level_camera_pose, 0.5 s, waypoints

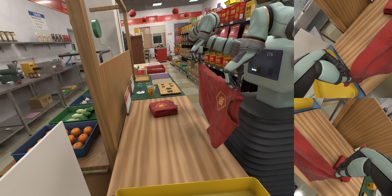R 280 133 802, 24 97 2, -97 24 -3, 0, tips 14 35 106, 19 45 106, 3 43 106. L 292 173 463, 24 97 0, 97 -24 3, 0, tips 13 -30 106, 19 -42 105, 3 -43 106. Base. Camera 1333, -4 37 93, 99 10 0
R570533451524597502403524497000t500500500i500500500m500500500 L573543366524597500597476503000t500500500i500500500m500500500 B500500500

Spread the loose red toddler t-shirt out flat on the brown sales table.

R566538451522597501403522496000t506547468i495467480m501484490 L570549366523597501597477503000t502474490i496514493m501508496
